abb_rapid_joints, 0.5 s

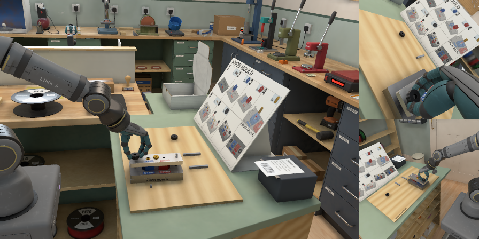R joints -23 -19 -24 137 10 25 -26, 397 29 939, -1 1 -100, 96 29 -1, 19, tips 11 24 104, 20 56 105, 5 55 104. Torso joints 474. Base. Camera 305 -785 1398, 24 89 -39, 97 -23 5
MoveAbsJ [-23.1,-18.5,-23.8,137.2,9.5,25.3,-25.8], vmax, fine, tool0;
g_MoveTo 18.9;
Set_thumb [11.5,23.7,104.0];
Set_index [20.3,55.6,104.8];
Set_middle [5.5,54.8,104.1];
Set_torso [473.8];
Set_base [0.0,0.0,0.0];

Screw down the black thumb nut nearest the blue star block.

MoveAbsJ [24.4,-14.6,40.4,131.2,-31.3,44.4,79.8], vmax, fine, tool0;
g_MoveTo 3.4;
Set_thumb [17.2,41.7,98.0];
Set_index [18.3,46.2,102.4];
Set_middle [4.5,49.8,102.2];
Set_base [0.1,0.0,0.0];
